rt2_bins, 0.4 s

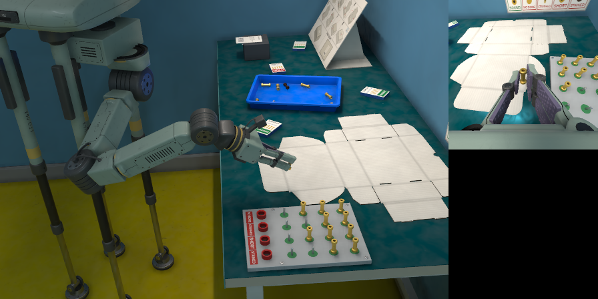R 772 -131 113, 66 50 -55, 56 -83 -8, 13. Base. Camera 1121 -1182 839, -38 76 -53, 91 41 -7

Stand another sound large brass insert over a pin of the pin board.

0 137 64 112 138 90 104 238 128 128 128
